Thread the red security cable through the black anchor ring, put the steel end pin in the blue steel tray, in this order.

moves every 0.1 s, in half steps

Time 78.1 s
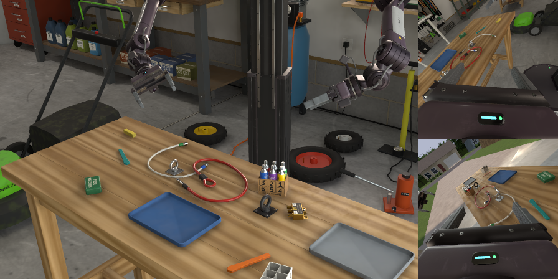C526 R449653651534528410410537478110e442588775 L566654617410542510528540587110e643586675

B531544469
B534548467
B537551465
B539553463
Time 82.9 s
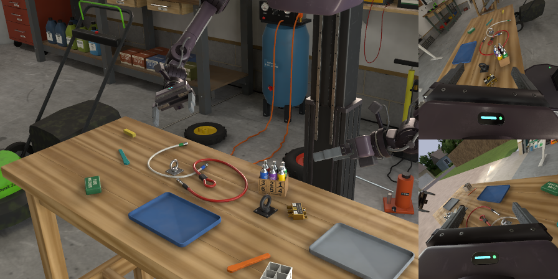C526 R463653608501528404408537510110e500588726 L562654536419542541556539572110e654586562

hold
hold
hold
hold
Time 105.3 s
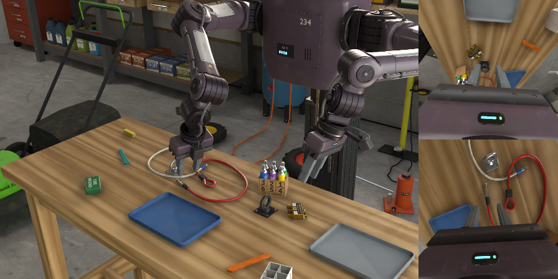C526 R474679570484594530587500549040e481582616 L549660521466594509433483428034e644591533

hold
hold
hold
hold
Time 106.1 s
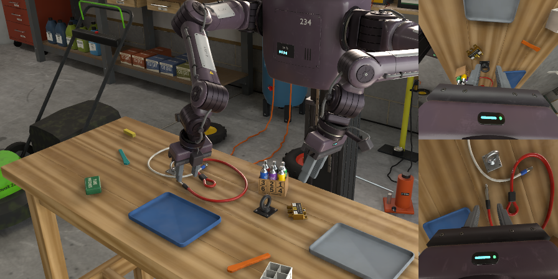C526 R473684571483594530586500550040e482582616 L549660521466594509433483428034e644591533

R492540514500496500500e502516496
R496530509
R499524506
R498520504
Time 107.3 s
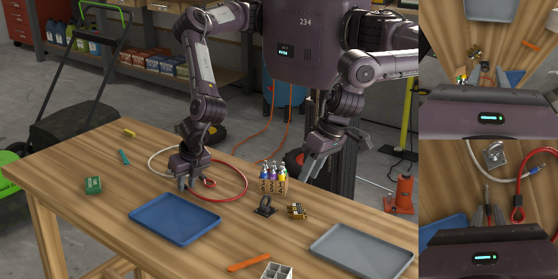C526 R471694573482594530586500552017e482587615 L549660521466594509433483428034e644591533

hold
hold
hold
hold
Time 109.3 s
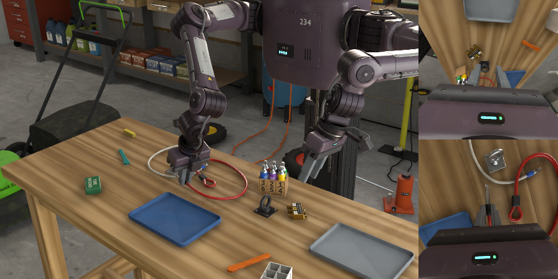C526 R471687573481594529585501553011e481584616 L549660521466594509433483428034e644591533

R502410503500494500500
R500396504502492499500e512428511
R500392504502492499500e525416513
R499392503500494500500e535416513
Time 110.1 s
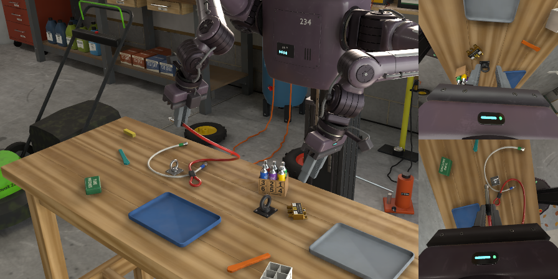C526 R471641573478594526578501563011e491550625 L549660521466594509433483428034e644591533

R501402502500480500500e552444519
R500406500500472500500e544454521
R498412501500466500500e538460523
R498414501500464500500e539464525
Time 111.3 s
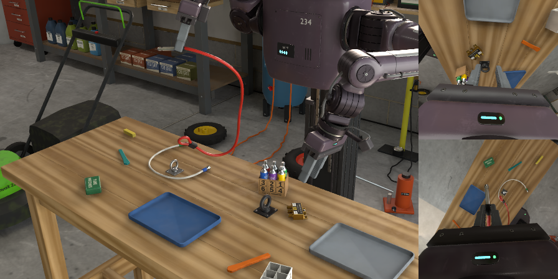C526 R474589567465594502508500600011e516527643 L549660521466594509433483428034e644591533

R506490494502464499500e484498515
R506492494499462498500e475498516
R507494496499464498500e473498517
R508494495500464500500e473500513
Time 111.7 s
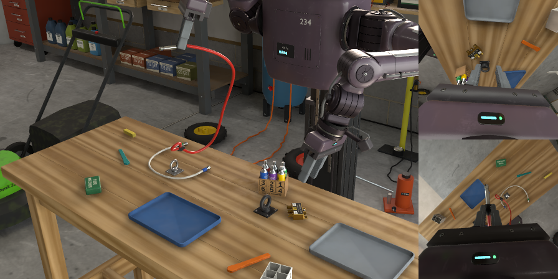C526 R475588566466594494483500599011e511525648 L549660521466594509433483428034e644591533

R508494495500462500500e470502509
R510496494500464500500e470504509
R510496494500464500500e476504511
R510496494500464500500e478504510
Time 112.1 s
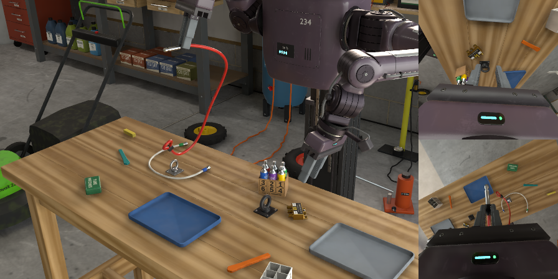C526 R477587563469594484455500589011e505525652 L549660521466594509433483428034e644591533

R510496494500464500500e473508506
R510498494500462500500e472510504
R510498494500462500500e477508505
R512496492500464500500e475508502
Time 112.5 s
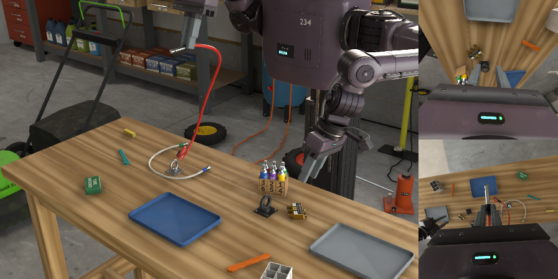C526 R480587560476594475429500570011e499527655 L549660521466594509433483428034e644591533

R512496492500464500500e476510499
R513496491502464499500
R515496493502464499500e482510497
R515496493499462498500e475512497
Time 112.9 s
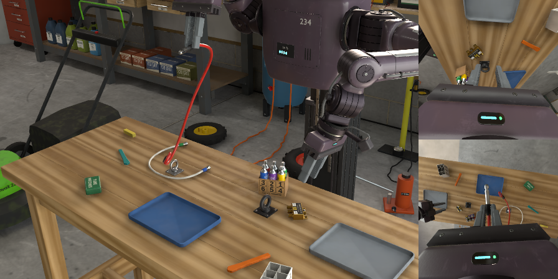C526 R483587558484594470412500547011e494528656 L549660521466594509433483428034e644591533

R515498493501464497500e481510496
R516496492501464494500e491508494
R516496492501464494500
R516496492500464496500
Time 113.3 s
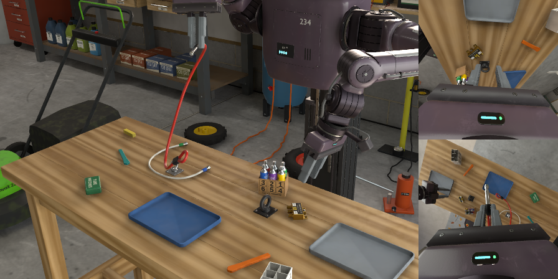C526 R486586555496595468402503521011e491530656 L549660521466594509433483428034e644591533

R516496492500464496500
R516496492501464494500
R518496491501464494500
R518494491501464494500
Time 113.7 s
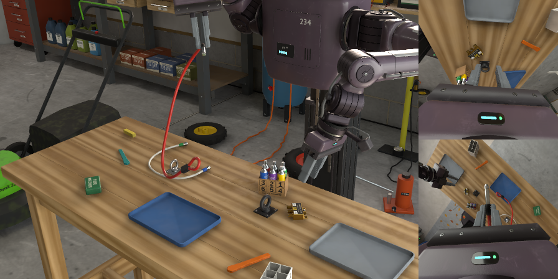C526 R490586552510595469401508493011e490531654 L549660521466594509433483428034e644591533

R519496493501464497500
R519496493501464497500
R519494493501462494500
R519494493501464494500
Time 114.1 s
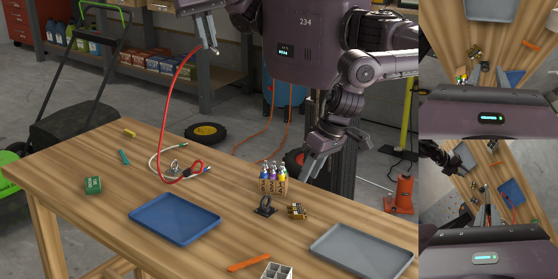C526 R495585550521594474407511465011e492532650 L549660521466594509433483428034e644591533

R518496491500464496500
R518496491500464496500
R519494493501464494500
R519494493501466494500
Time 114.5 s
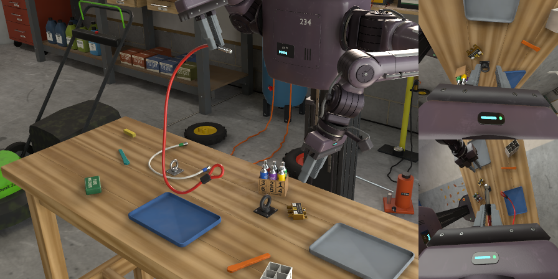C526 R499584547531593483421515440012e496533643 L549660521466594509433483428034e644591533

R517496494500468496500
R512496497501476497500
R507496500499484498500
R506498501
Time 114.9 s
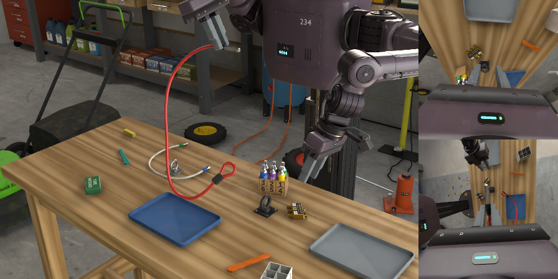C526 R501584545536593488433517428012e498534639 L549660521466594509433483428034e644591533

R502498503500498500500 L500498504
hold
hold
hold
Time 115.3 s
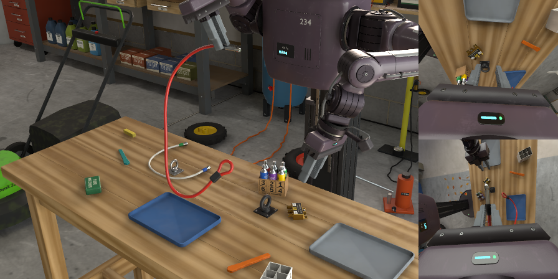C526 R502584545536593489433517428012e498535638 L549660521466594509433483428034e644591533

hold
hold
hold
hold
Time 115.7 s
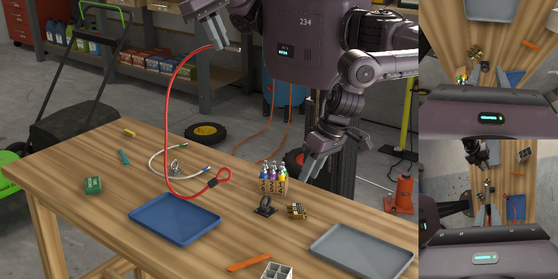C526 R502584545536593489433517428012e498535638 L549660521466594509433483428034e644591533

hold
hold
hold
hold
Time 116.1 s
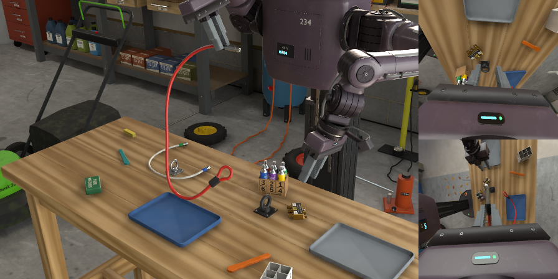C526 R502584545536593489433517428012e498535638 L549660521466594509433483428034e644591533

hold
hold
hold
hold
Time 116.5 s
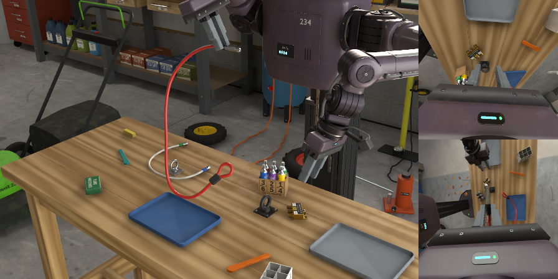C526 R502584545536593489433517428012e498535638 L549660521466594509433483428034e644591533

hold
hold
hold
hold
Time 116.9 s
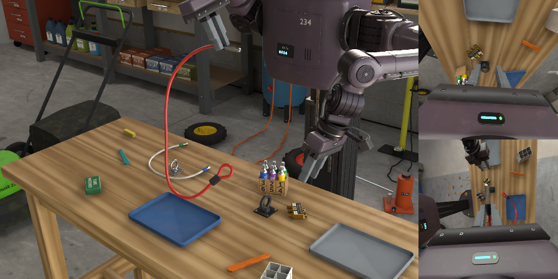C526 R502584545536593489433517428012e498535638 L549660521466594509433483428034e644591533

hold
hold
R499514506 L497500507
R498536504 L494502509
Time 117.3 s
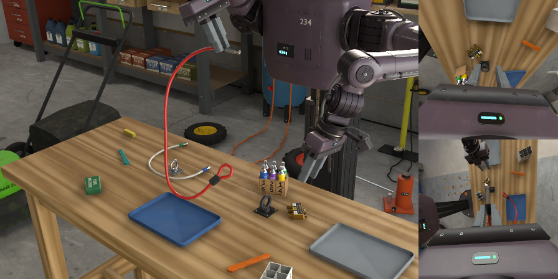C526 R502586545536593489433517428012e498535638 L548661522466594509433483428034e644591533

R498562504 L492504510
R499582503 L492504510
R499594503 L490504511
R500598504 L489506512
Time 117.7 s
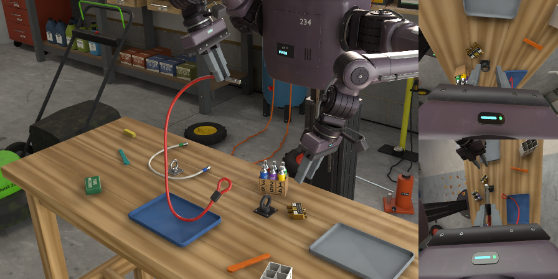C526 R501606545536593489433517428012e491539638 L546662523466594509433483428034e642591532

R504600510 L488508515
R508598516 L486510516
R516594528 L485512517
R521592534 L483514518
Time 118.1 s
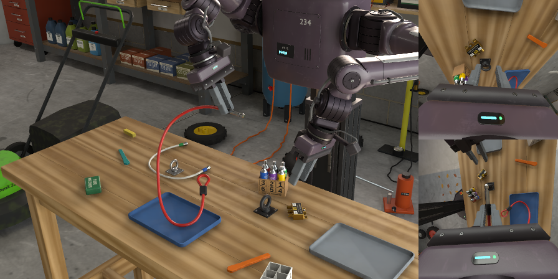C526 R504628549536593489433517428012e482545638 L543665526466594509433483428034e640592531

R521594534 L483514518
R518596529 L485516517
R514598522 L486518516
R510600515 L487518513
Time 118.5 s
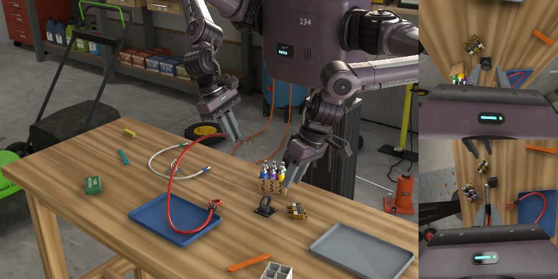C526 R508650554536593489433517428012e476553637 L540669529466594509433483428034e636593530

R504600510 L487518513
R503600508e482568469 L488518515
R503600505e483574470 L490514511
R504598502e490578469 L492510510
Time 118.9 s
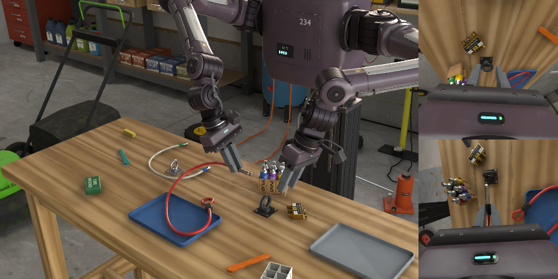C526 R508674554536593489433517428012e472567630 L537673531466594509433483428034e634595529

R510584496e498574468 L495508508
R515568490 L497508507
R520546487 L497508507
R520526487 L497506507
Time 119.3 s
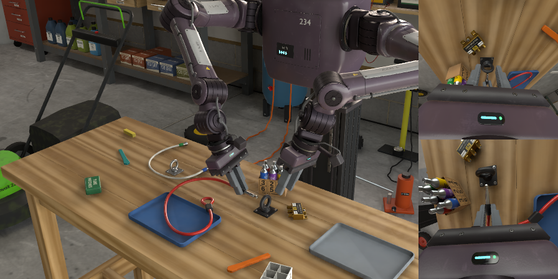C526 R512687552536593489433517428012e473580624 L536675532466594509433483428034e633595528

R513510491 L497502507
R504502500 L498500504
hold
hold
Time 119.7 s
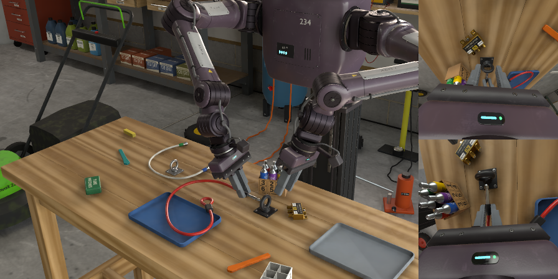C526 R513688551536593488433517428012e474581623 L536676533466594509433483428034e632596528

R506498498497500495500 L494508506
R513500491494500494500 L488520510
R519500485495500496500 L479532516
R526500481498500497500 L476536515
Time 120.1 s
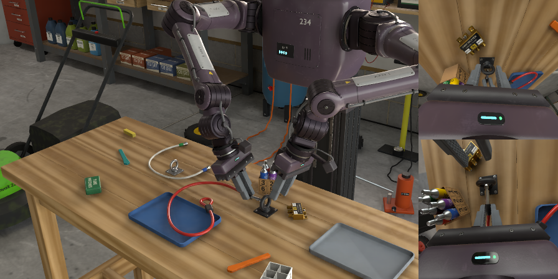C526 R516689549538591486433517428012e474583622 L533680534466594509433483428034e629598527

R528498480 L480534513
R525496479 L484526508
R526498481 L490522506
R521498484 L492518505
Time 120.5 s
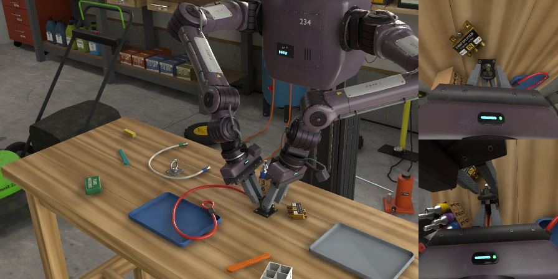C526 R522689543539591486433517428012e478585618 L529687536466594509433483428034e624601527

R512498492 L496510505
hold
hold
L499498503500500500466
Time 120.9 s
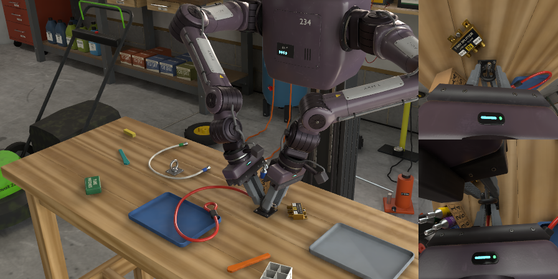C526 R523689542539591486433517428012e480585617 L529688536466594509433483428034e623601526

hold
hold
hold
hold
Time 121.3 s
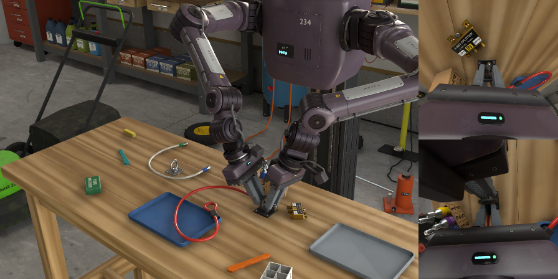C526 R523689542539591486433517428012e480585617 L529689536466594509433483428010e623601526

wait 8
L498498501
hold
hold
hold
R502498503500500500528
hold
L499498503
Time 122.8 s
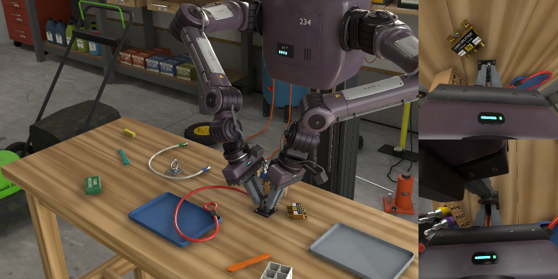C526 R523689542539591486433517428012e480585617 L529688536466594509433483428008e623601526

hold
hold
hold
hold
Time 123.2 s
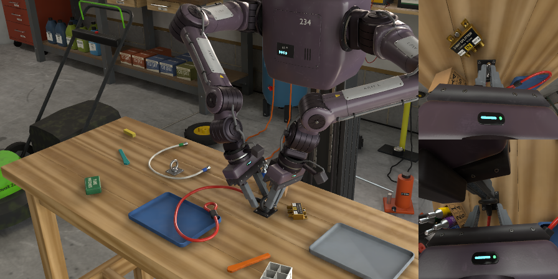C526 R523689542539591486433517428040e480585617 L528688536466594509433483428008e623601526

hold
R495490503 L504496500499502498500
R490476506 L511494491497506495500
R480456513 L518490479491510489500
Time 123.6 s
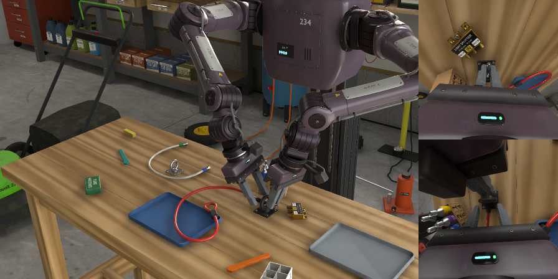C526 R522686542539591486433517428040e479583618 L529688535468594509431483430008e623601526

R471436521 L524486471486516483500e475478494
R465430534 L525482465486522483500e472474494
R465438549 L520482464489526486500
R469454563 L515484467490530488500
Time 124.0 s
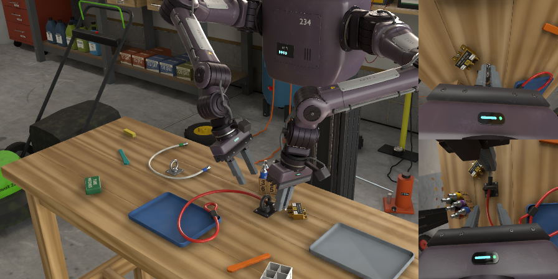C526 R515673549539591486433517428040e472573627 L534685527480598504419486444008e619596525

R471466570 L509482466492534491500
R473474577 L506484468493534493500
R472478579 L503484467494534494500
R472482579 L502486470496534493500
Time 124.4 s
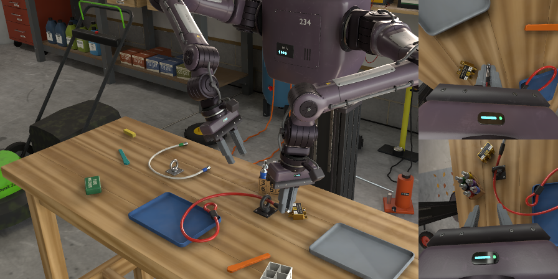C526 R508666565539591485433517428040e464567643 L536682519487599503406488468008e616593525

R474482578e480478565 L499486472495536492500
R474480578e479488571 L497486473493536493500
R474480578e474506578 L496486474494536494500
R474480578e476514582 L494488475496534493500e461470501
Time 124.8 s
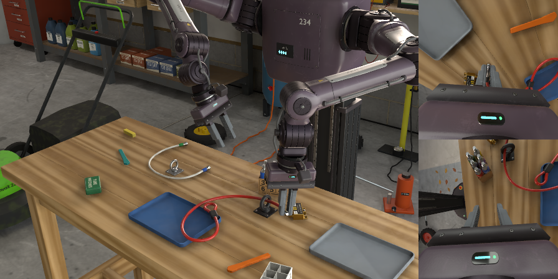C526 R503663580539591485433517428040e458565660 L535679513492600502401492492008e610590525

R474480578e480518584 L491488475493534493500e454466503
R474480578e484522583 L487486473491536494500e457478504
R476482577e491526582 L484490475492536495500
R480484565 L479490475493536497500
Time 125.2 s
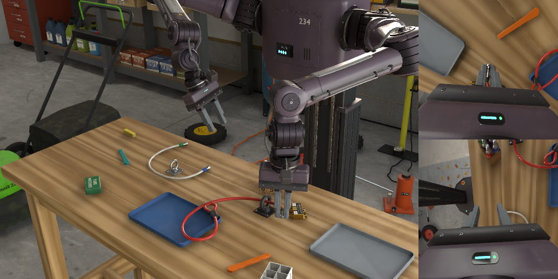C526 R496658600539591485433517428040e455570681 L531677506497600498403497522008e602584526

R485488550 L477490472492536498500
R490492530 L473490472492536498500
R498496511 L471492473492534498500
L467492474492534498500
